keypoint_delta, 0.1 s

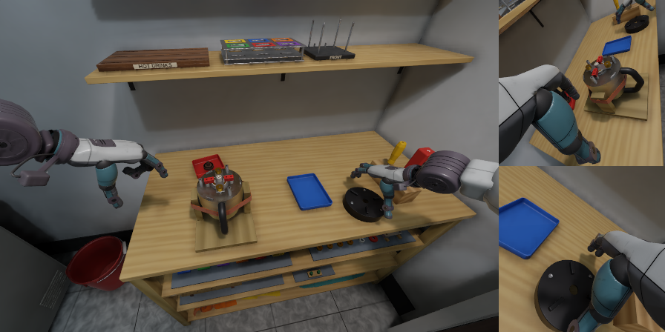R 441 554 456, 0 100 0, -17 0 98, 119, tips 22 -37 138, 30 152 139, 6 152 139. L -279 372 335, 3 100 5, -67 6 -74, 72, tips 22 5 153, 21 -120 154, 8 -54 93. Base. Head -10 42. Camera 620, 0 67 74, 100 0 0

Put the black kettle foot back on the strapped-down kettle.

R500502499t500500500i500500500m500499500 L500500500504500503498500497t500500500m500500500 B500500500 E499500
